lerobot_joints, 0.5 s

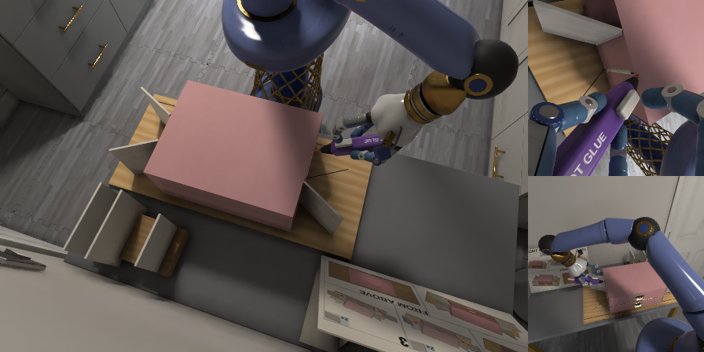R joints -25 53 56 72 -57 100 -150, 428 343 225, 16 -45 -88, -67 -70 24, 36, tips 0 -19 148, 30 18 140, -19 14 144. Torso joints 578. Base. Camera 756 323 807, -32 -18 -93, -40 92 -4
{"j1.pos": -24.9, "j2.pos": 53.4, "j3.pos": 55.5, "j4.pos": 72.5, "j5.pos": -57.4, "j6.pos": 100.0, "j7.pos": -149.7, "grip.pos": 25, "thumb_x.pos": 0.0, "thumb_y.pos": -19.5, "thumb_z.pos": 147.9, "index_x.pos": 30.4, "index_y.pos": 17.6, "index_z.pos": 139.9, "middle_x.pos": -18.6, "middle_y.pos": 14.1, "middle_z.pos": 144.4, "t1.pos": 577.7, "forward.pos": 0.0, "left.pos": 0.0, "turn_left.pos": 0.0}

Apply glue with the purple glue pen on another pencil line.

{"j1.pos": -25.3, "j2.pos": 52.3, "j3.pos": 43.2, "j4.pos": 65.0, "j5.pos": -37.8, "j6.pos": 109.3, "j7.pos": -125.3, "grip.pos": 15, "thumb_x.pos": 0.0, "thumb_y.pos": -8.3, "thumb_z.pos": 142.9, "index_x.pos": 30.8, "index_y.pos": 17.8, "index_z.pos": 140.0, "middle_x.pos": -8.2, "middle_y.pos": 2.4, "middle_z.pos": 138.7, "t1.pos": 576.7, "forward.pos": 0.0, "left.pos": 0.0, "turn_left.pos": 0.0}
